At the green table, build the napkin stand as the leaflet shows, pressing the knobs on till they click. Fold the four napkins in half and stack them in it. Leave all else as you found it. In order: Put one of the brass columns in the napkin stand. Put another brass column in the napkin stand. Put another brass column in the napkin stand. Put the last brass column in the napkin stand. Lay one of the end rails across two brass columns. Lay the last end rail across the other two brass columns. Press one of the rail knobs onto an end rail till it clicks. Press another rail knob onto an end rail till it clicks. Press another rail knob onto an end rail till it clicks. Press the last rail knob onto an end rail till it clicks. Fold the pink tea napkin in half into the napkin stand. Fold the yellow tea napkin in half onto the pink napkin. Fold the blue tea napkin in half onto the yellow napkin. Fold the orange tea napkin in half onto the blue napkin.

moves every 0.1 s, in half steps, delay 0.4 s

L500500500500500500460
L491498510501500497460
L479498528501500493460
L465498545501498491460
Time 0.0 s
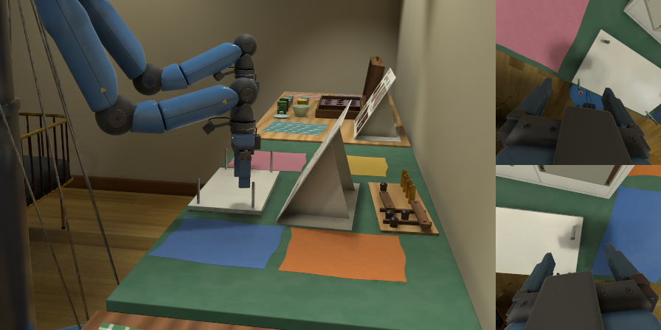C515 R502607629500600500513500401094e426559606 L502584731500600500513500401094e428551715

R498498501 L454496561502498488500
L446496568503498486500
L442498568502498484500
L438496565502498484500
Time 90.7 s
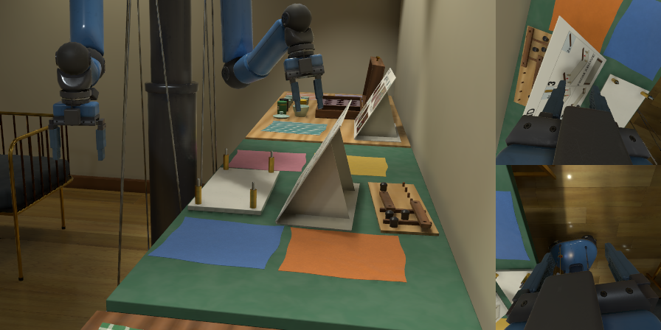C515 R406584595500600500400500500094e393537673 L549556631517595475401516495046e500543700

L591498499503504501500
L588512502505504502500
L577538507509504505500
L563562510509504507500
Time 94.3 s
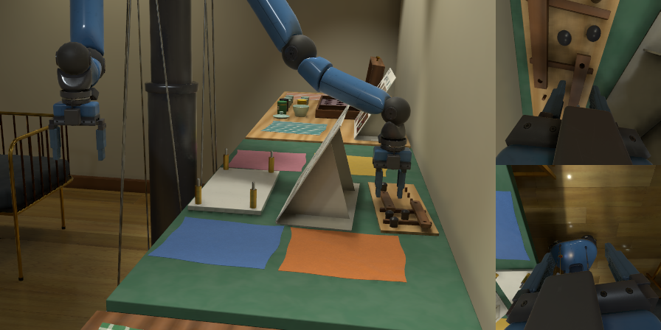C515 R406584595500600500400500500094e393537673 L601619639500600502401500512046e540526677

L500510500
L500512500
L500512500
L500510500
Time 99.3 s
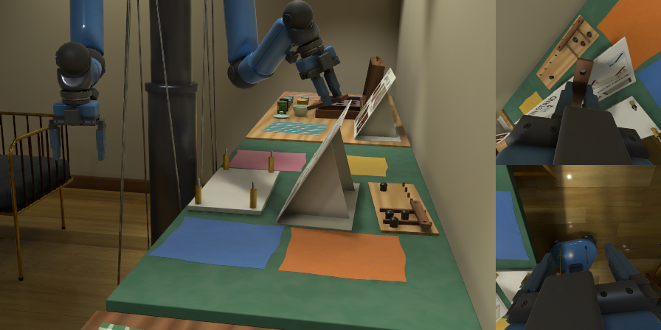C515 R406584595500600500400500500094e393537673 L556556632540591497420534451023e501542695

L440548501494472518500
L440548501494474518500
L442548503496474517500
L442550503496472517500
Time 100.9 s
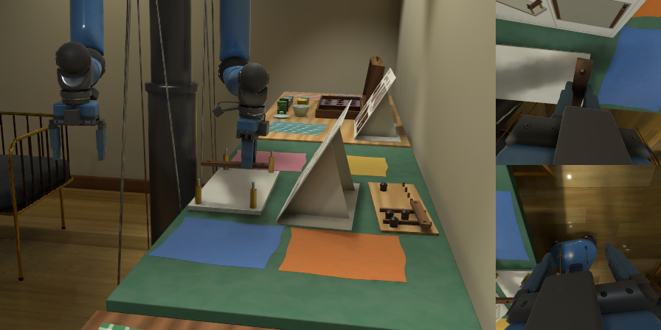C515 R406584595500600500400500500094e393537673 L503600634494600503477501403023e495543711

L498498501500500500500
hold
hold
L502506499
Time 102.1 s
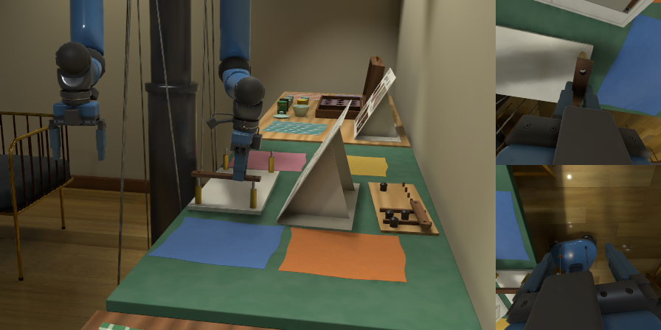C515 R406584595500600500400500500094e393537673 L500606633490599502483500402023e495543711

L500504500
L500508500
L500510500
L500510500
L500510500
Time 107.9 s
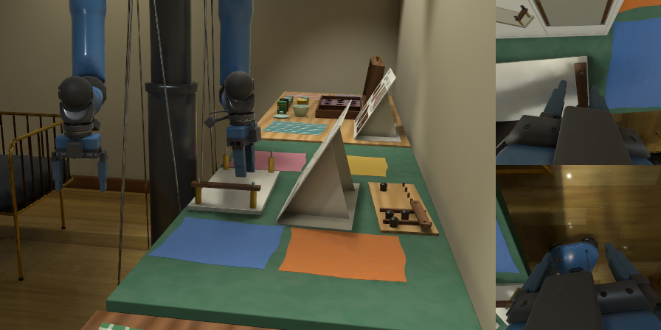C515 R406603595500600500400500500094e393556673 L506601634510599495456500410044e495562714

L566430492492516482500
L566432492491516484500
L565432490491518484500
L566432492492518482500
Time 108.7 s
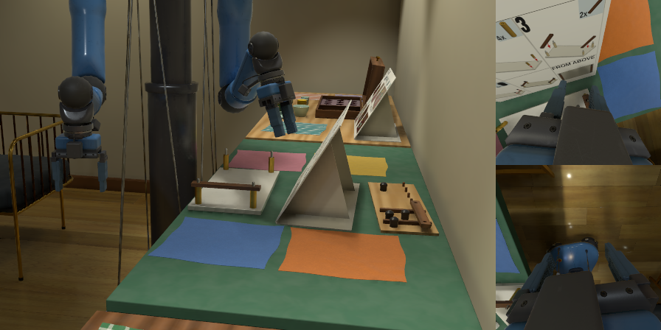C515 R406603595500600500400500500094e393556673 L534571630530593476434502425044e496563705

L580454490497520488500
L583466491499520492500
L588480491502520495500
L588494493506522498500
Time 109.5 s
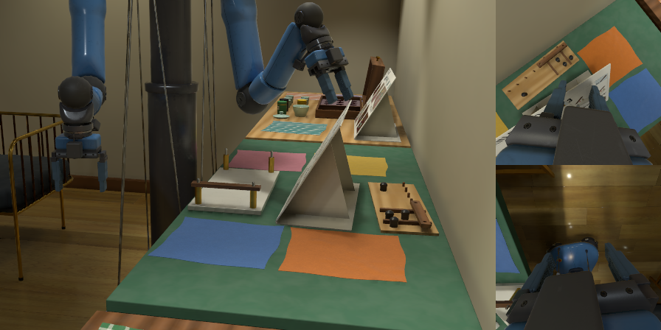C515 R406603595500600500400500500094e393556673 L569551626534586461415509448044e514559688

L565558505521524509500
L561562507523524508500
L558566508523522508500
L554570510520520507500
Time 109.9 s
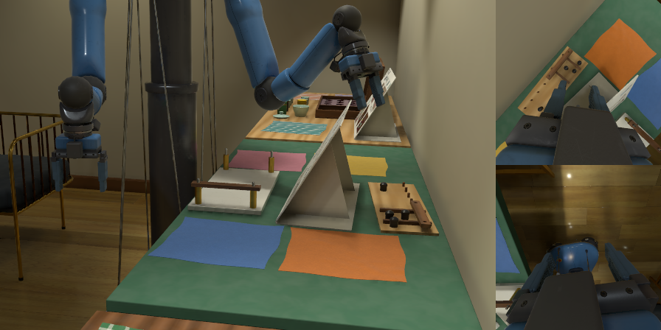C515 R406603595500600500400500500094e393556673 L587558626523591465407510465044e526554684

L550574511518520506500
L549576512518520506500
L545578514517518504500
L540578513516518502500
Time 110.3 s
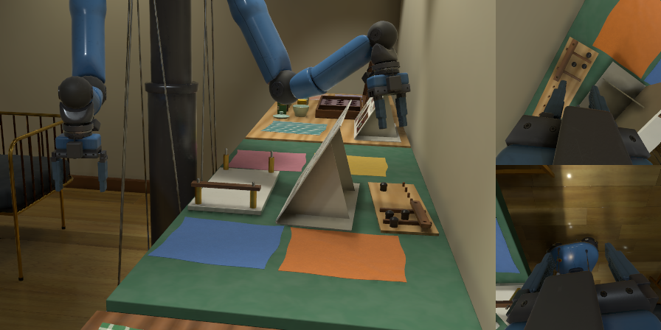C515 R406603595500600500400500500094e393556673 L601572627511597478402508484044e535549680

L534574514511516500500
L527566513508512499500
R498500501 L520554511506510500500
L514536507504508498500
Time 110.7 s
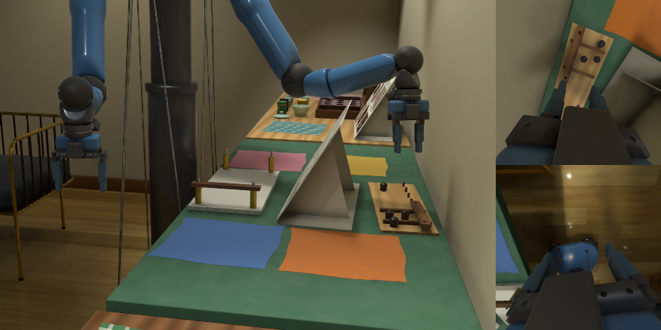C515 R406603595500600500400500500094e393556673 L611590630504599490400504500044e543543677

L508518503
hold
hold
hold
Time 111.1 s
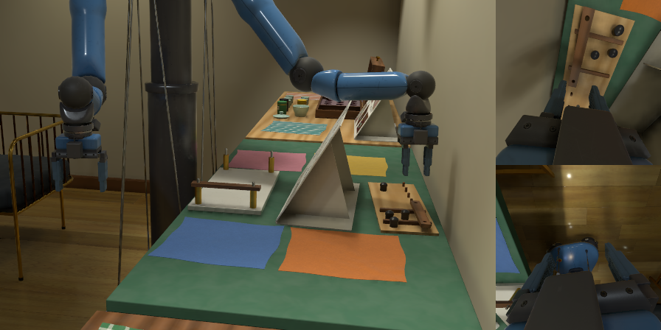C515 R406603595500600500400500500094e393556673 L617603632502600495401503510044e547540676

L500512500
L501524497
L503534497503500501500
L504544498
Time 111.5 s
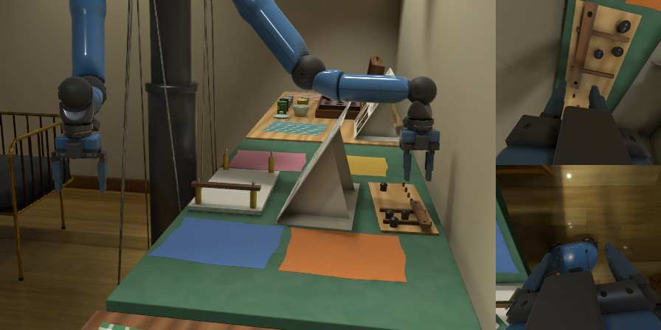C515 R406603595500600500400500500094e393556673 L618605633503600496401504511044e547540676

L504548498
L502546499
L502532499
L501520502
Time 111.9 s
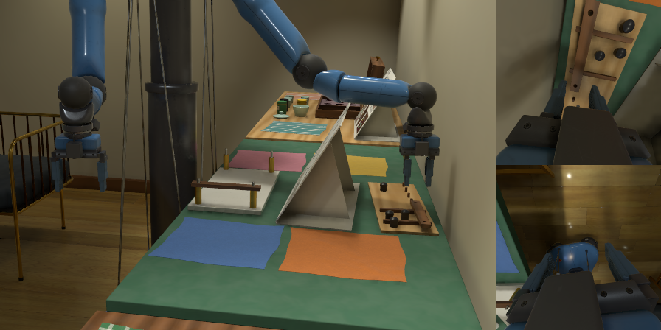C515 R406603595500600500400500500094e393556673 L618611632503600497401503511044e550537674

L501508502
hold
L500500500
hold
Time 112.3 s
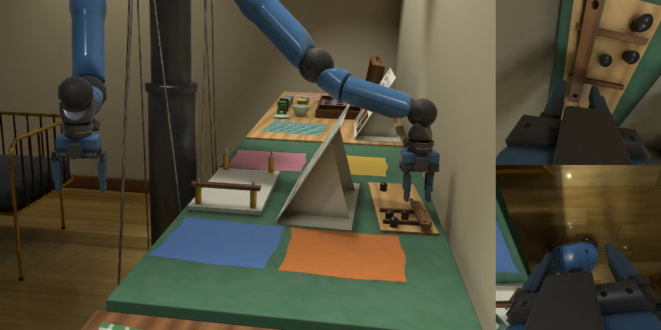C515 R406603595500600500400500500094e393556673 L619619632503600497401503511044e552534673

hold
hold
L500504500
L500510500
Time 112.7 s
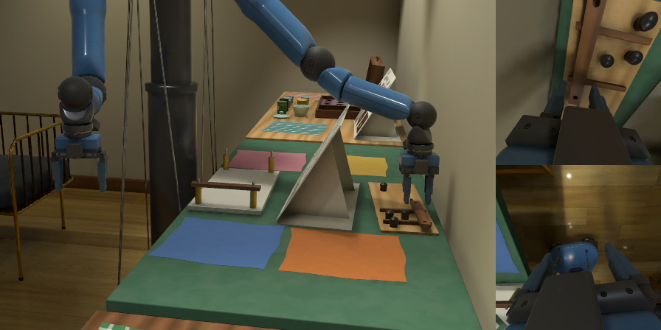C515 R406603595500600500400500500094e393556673 L619620632503600497401503511044e553533672

L500510500
L500510500
L500510500
L500510500497500499500
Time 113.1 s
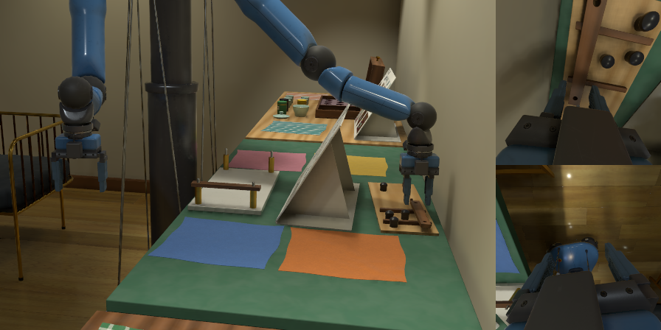C515 R406603595500600500400500500094e393556673 L619622632503600497401503511044e554532672

L500506500
hold
hold
L500500500500502500460
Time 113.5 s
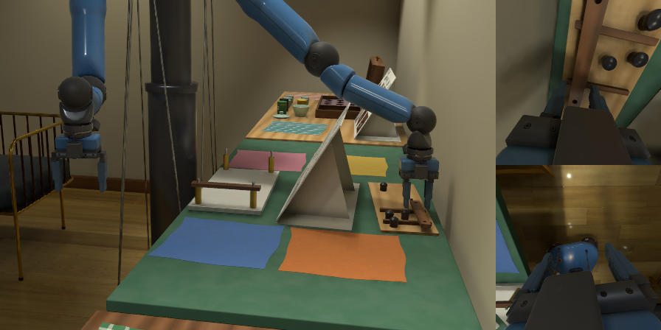C515 R406603595500600500400500500094e393556673 L619624632503600496401504511044e555530671

L500500500500502500460
L500500500500500500460
L500500500500500500461
hold
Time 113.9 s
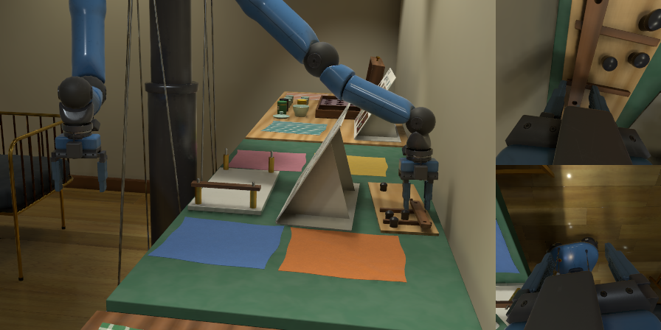C515 R406603595500600500400500500094e393556673 L619624632503600496401504511044e555530671

hold
hold
hold
hold
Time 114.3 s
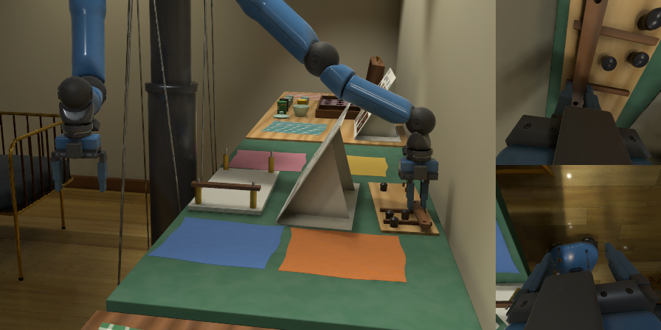C515 R406603595500600500400500500094e393556673 L619624632503600496401503512023e556530671

hold
L502494499
L502486499
L500474500
L498462501
L496448502
L494436502
L494432502
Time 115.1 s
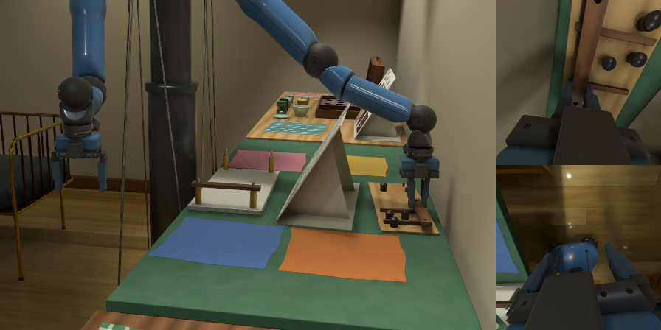C515 R406603595500600500400500500094e393556673 L619621632503600496401504512023e553533672

L492434501
L488442498499496498500
L482450494497494497500
L473440492491492495500
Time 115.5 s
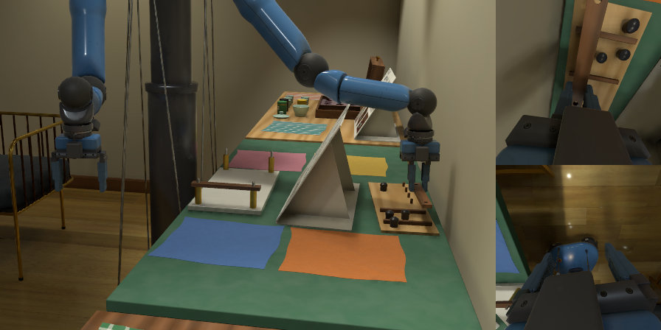C515 R406603595500600500400500500094e393556673 L618608632503600495401504512023e548539675

L464428491489490494500
L458422492488488492500
L455424491487488490500
L454426493485488489500
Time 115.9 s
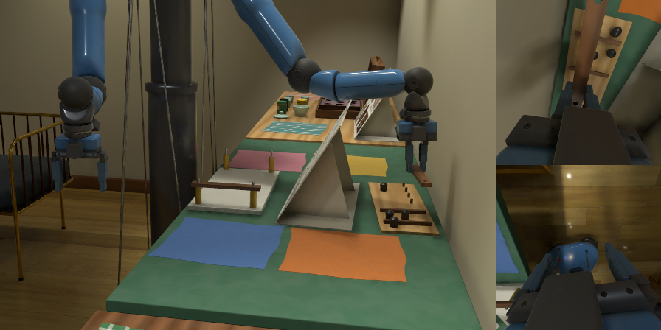C515 R406603595500600500400500500094e393556673 L614595631506599492401507507023e543544677

L452426494485486489500
L449428493485486489500
L450430495484486487500
L446432497481486486500
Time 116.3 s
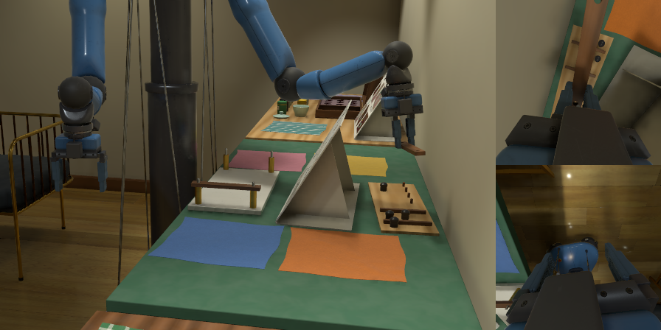C515 R406603595500600500400500500094e393556673 L604578629515597483401515497023e534550681

L445434497481486486500
L440436497484484487500
L436442499485482489500
L429456502485480489500
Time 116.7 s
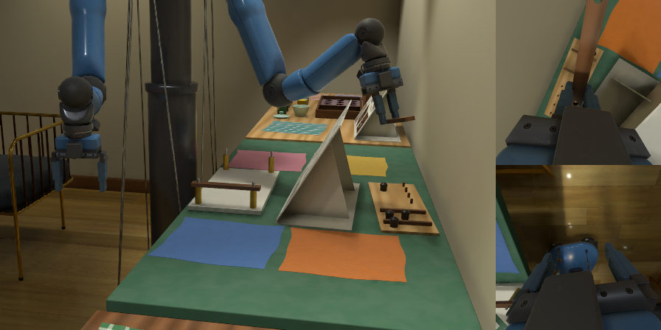C515 R406603595500600500400500500094e393556673 L593562628527592473404524484023e525554684

L424472506486480493500
L420492510488480498500
L416510512493478503500
L419526514496478506500
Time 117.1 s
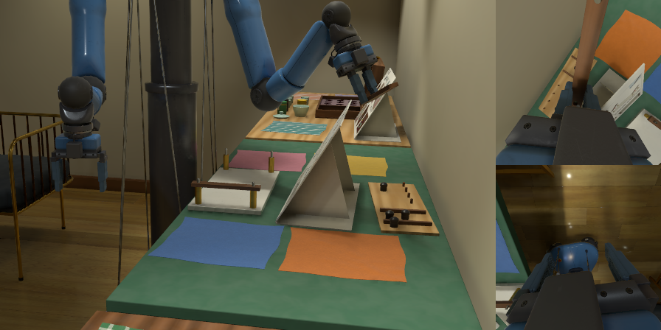C515 R406603595500600500400500500094e393556673 L578549628540585467410530467023e516558686

L424540515499480509500
L425548517500482511500
L425550518501482513500
L426550520500482515500
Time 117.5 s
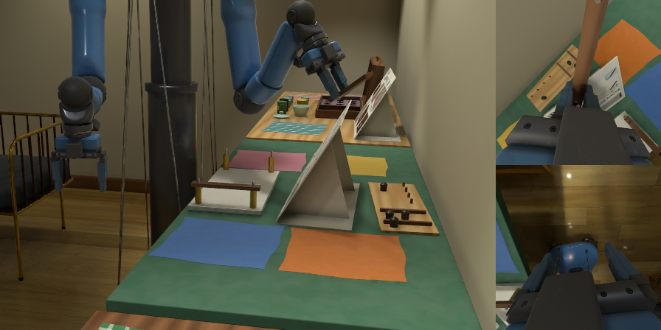C515 R406603595500600500400500500094e393556673 L560551631545583468417526451023e504561694

L427550522500482515500
L428550524502482514500
L428550524502482514500
L427548527501482517500
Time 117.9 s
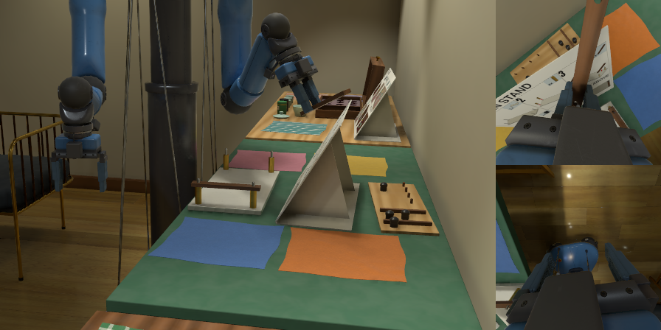C515 R406603595500600500400500500094e393556673 L543562635542587475423519439023e496563706

L426546529501482517500
L426546529501482517500
L424546530503482516500
L424544532503482516500
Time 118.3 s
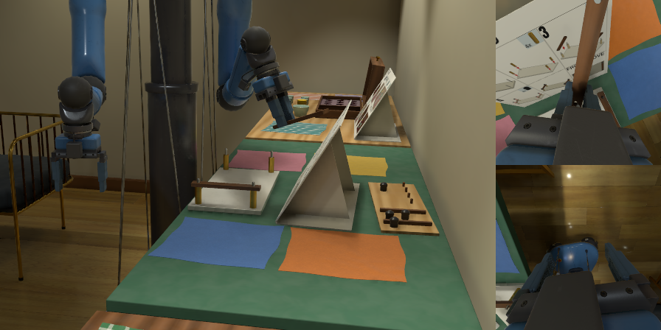C515 R406603595500600500400500500094e393556673 L527573641535592481431512429023e493562718

L424542532503482516500
L424542530503480518500
L422542531505480517500
L421540533507480517500
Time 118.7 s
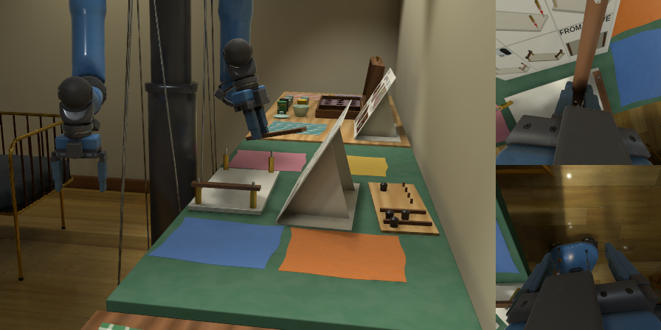C515 R406603595500600500400500500094e393556673 L510583648526596487440505420023e495560728

L423538533507480517500
L427532528509482516500
L433528526508484514500
L448522520507486510500
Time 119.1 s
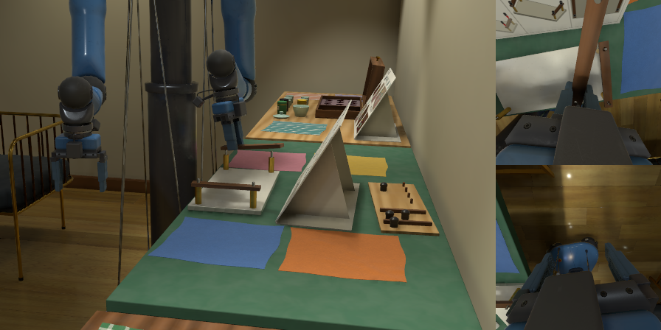C515 R406603595500600500400500500094e393556673 L493592655516598494453502412023e502559733

L462516514506490508500
L481508506502494506500
L494502500
hold
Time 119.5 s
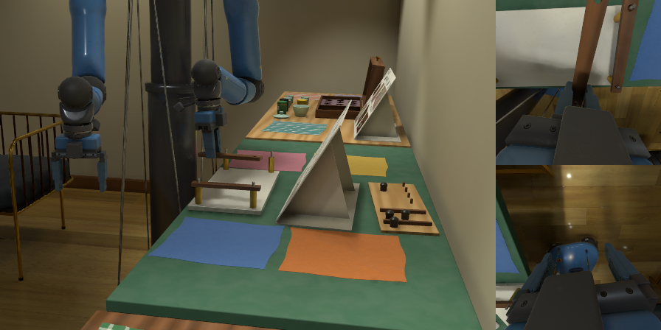C515 R406603595500600500400500500094e393556673 L479599661508600501464504407023e506559731

hold
B499500500
L500498500 B493501503
B480504509
B466507516
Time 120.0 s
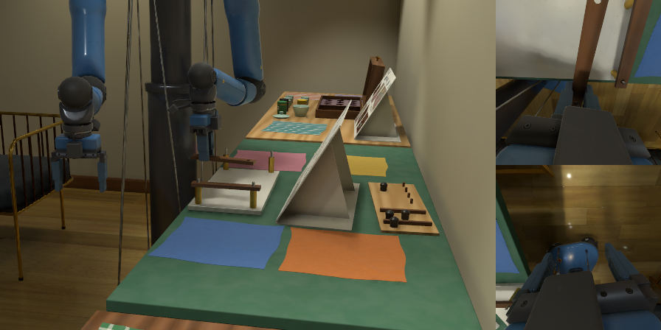C515 R406603595500600500400500500094e393556673 L477600662505600502467504406023e507559731

B454509521
B446510525
B442510527
B442510527
